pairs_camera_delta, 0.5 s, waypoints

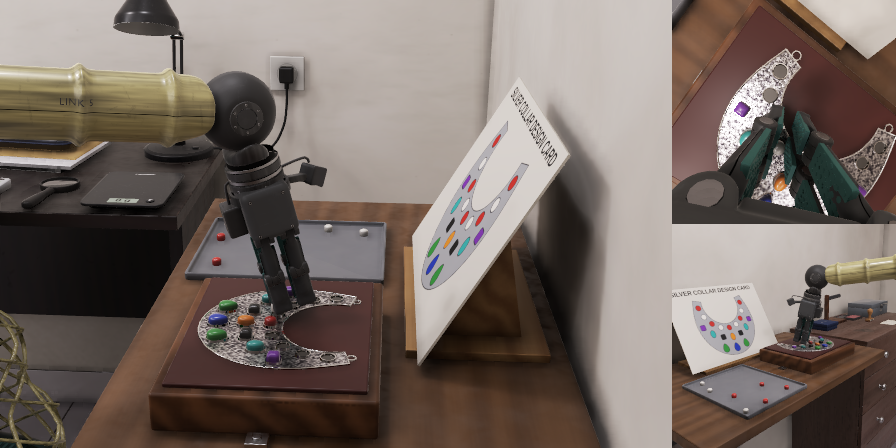R -56 80 1090, 23 88 41, 28 34 -90, 13. Base. Camera 1380, 1 -94 -35

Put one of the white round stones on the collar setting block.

position x=+0 y=+5 z=+2 rotation rx=+0.1 ry=-0.4 rz=-0.2 grip=-5 | base forward=+0 left=+0 turn_left=+0.0
